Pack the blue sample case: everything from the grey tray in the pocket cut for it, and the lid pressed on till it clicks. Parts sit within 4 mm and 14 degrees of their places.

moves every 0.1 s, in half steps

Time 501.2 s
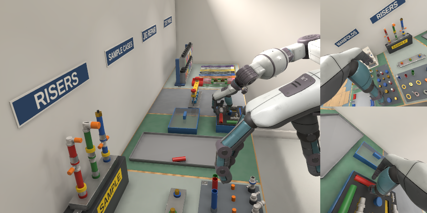C525 R576658567503599513406498535012t521534653i523578655m509555585e702584600 L541570334500600501600500492119t522514652i530370654m506370654e622594269

R462466448497526499500t500502500m500500506
R442484425497534499500m500499504
R432496410494540499500t500501500m499500503
R429502405494542499500m499500502e320488490
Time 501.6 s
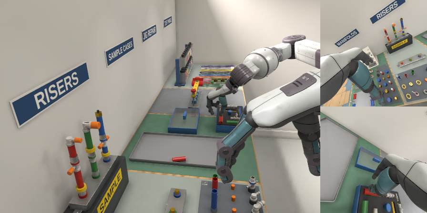C525 R565653553506599508417500556010t521536653i523580655m509554591e677583602 L541570334500600500600500492119t522514652i530370654m506370654e622594269

R429504405497542499500
R429502405498540501500
R433506403496540500500
R431504404497542502500e339496439
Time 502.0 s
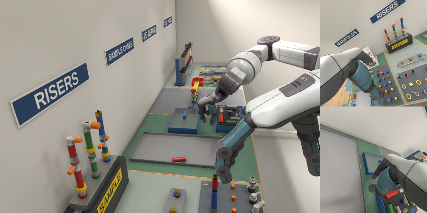C525 R551654533507600503438502578010t521536653i523580655m508554592e640582595 L541571334500600500600500492119t522514652i530370654m506370654e622594269

R430504407497542502500e350498430
R432502406497540502500e361504421
R432504406497540502500e372508416
R434508405497540502500e379490409
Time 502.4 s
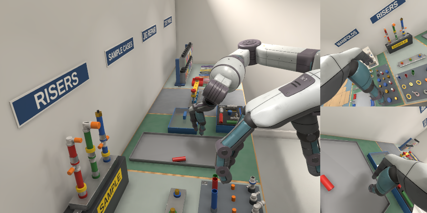C525 R536655513505600498464504593010t521536653i523580655m508554592e610582579 L541571334500600500600500492119t522514652i530370654m506370654e622594269

R436514408496540505500e388464401
R440524418499538506500e403474405
R452538433498534504500e426508422
R468548454497522502500e453530445 Le503500498
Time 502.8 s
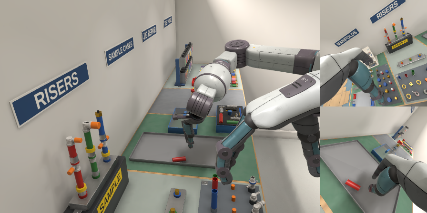C525 R524661495502600495491506599010t521536653i523580655m508554592e590579559 L541571334501600501600499492119t521514652i530370654m506370654e621594269

R478538474499512503500
R492522491
hold
R501498502498500501500
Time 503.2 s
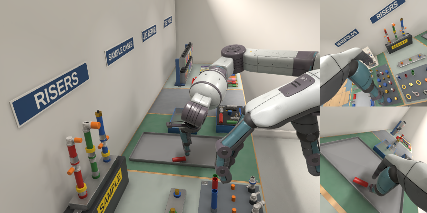C525 R521666491501600494497506600010t521536653i523580655m508554592e586583555 L541571334500600501600500492119t522514652i530370654m506370654e622593269

R500500500
R494506499t500499500i500501500
R482518495
R474528493
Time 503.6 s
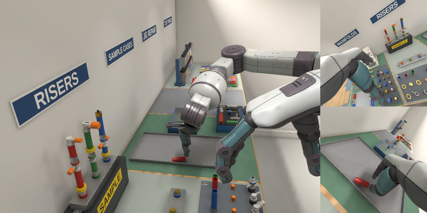C525 R519667491501600494497506600011t521536653i523580655m508554592e586584554 L541570334500600501600500492119t522514652i530370654m506370654e622593269

R478532492
R487530494
R495526496
R500520500500502500500e497504495
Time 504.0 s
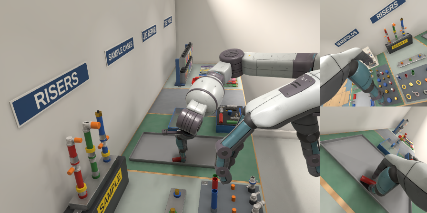C525 R516674490501600494497506600011t521536653i523581655m508554592e584587551 L541571334500600501600500492119t522514652i530370654m506370654e622593269

hold
hold
hold
Ri499502500
Rt500503500i500497500
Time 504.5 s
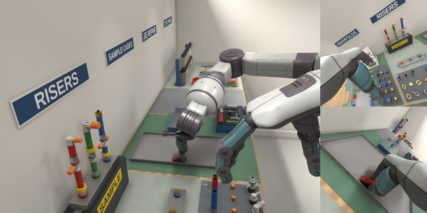C525 R516674490501600494498506600011t521536653i523580655m508554593e583587550 L541571334500600501600500492119t522514652i530370654m506370654e622593269

Rt500505500i500495500
Rt500505500
R501506497t500505500i501494500
Rt500501500i500498500
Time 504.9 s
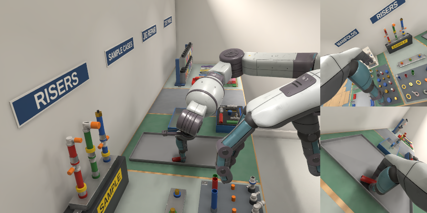C525 R516674490501600494498506600005t521540654i523577655m508554592e583587550 L541570334500600501600500492119t522514652i530370654m506370654e622593269

Rt500504498i501495498m500500498
R501498497i501494498m501500496
R501476497t500506498i501493498
R500448500500490500500i501494499m500500496
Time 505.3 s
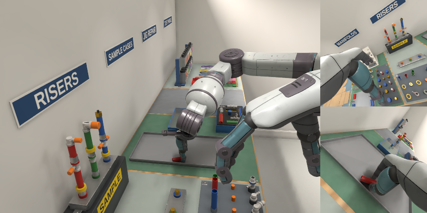C525 R516674490501600494498506600005t521540653i524575655m509554590e583586550 L541571334500600501600500492119t522514652i530370654m506370654e622593269

R499420503499470498500t501506499m500500496e515450524
R509412513500452496500m500500496e533438543
R531424540501438494500e561444572
R551448567501432494500e589460597
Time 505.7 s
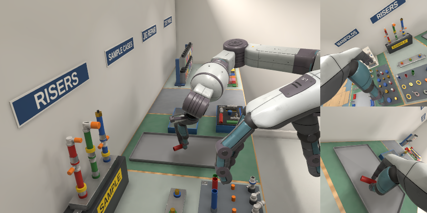C525 R518656493505600495466506594004t521540653i524575655m509554585e590575560 L541570334500600501600500492119t521514652i530370654m506370654e622593269

R567478585500432493500e613480613
R570494590501432494500m500501499e629492612 Le500498500
R569500591501432494500e641498604
R572502589501432494500e652506595
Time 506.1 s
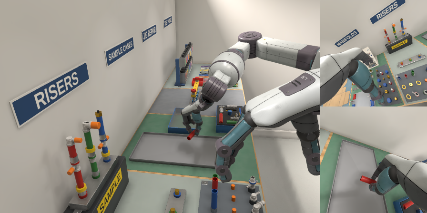C525 R531653509509600500429506571004t521540653i524575655m509555584e617572582 L541570334500600501600500492119t522514652i530370654m506370654e622593269

R574506588502432496500e662516585
R572502589503430498500
R571502592503430498500
R572506589503434498500
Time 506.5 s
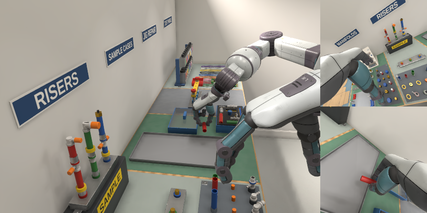C525 R546653528509599509404507527005t521540653i524575655m509555583e652577598 L541570334500600501600500492119t521514652i530370654m506370654e622593269

R567504585503438498500
R562502581503440498500
R560502578503442501500
R558502575503444501500
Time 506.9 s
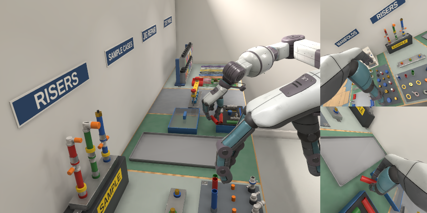C525 R562654548503599517403507477005t521540653i524575655m509555583e684584602 L541570334500600501600500492119t521514652i530370654m506370654e622593269

R558504575503446501500
R555504574502446499500
R557504573502446499500e574524486
R556502576503446501500
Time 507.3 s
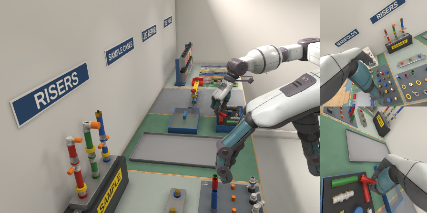C525 R574654564495598519420507441005t521540653i524575655m509555583e704588600 L541570334500600501600500492119t522514652i530370654m506370654e622593269

R558504579503444501500
R562506581503442501500
R564502585503438501500e536518489
R561502580503446501500e525518491
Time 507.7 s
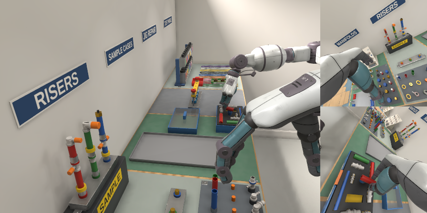C525 R585655578485597518446507416004t522540653i524575655m509555583e715592597 L541570334500600501600500492119t522514652i530370654m506370654e622593269

R551502567502464499500e517510494
R535502547501482497500e509504496
R514500522
hold
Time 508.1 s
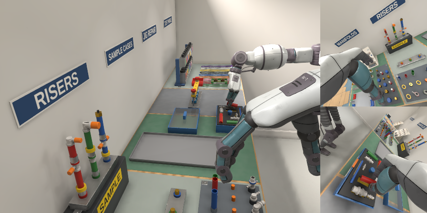C525 R594655590479597514467507406004t521540653i524575655m509555583e719594595 L541570334500600501600500492119t522514652i530370654m506370654e622593269

hold
R500500500501500497500
R498506501501502497500
R493518500500506500500t501505499i500496499
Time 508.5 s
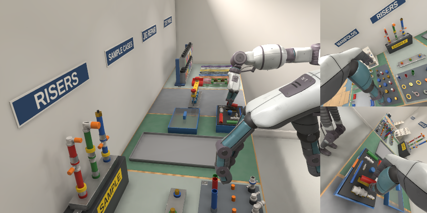C525 R594655590481597515467508406004t521540653i524575655m509555583e718594596 L541571334500600501600500492119t522514652i530370654m506370654e622593269

R490526499498508501500
R491526501498506501500m500499501
R494522502t501504499
R496516500
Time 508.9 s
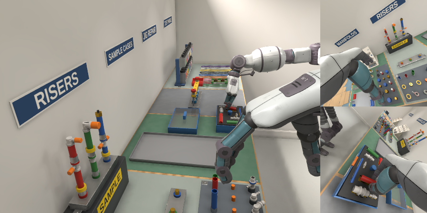C525 R592660591481597515463507407004t522541653i524575655m509555584e717593596 L541571334500600501600500492119t522514652i530370654m506370654e622593269

R499510498
R502504499
R504502500
R504500500
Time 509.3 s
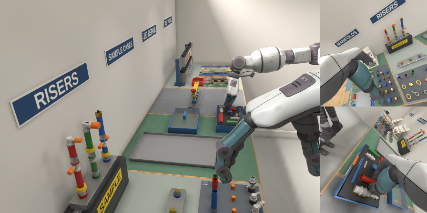C525 R592662590481597515463507407004t522540653i524575655m509554584e717593596 L541570334500600501600500492119t522514652i530370654m506370654e622593269

R506500498
R506500498
hold
hold
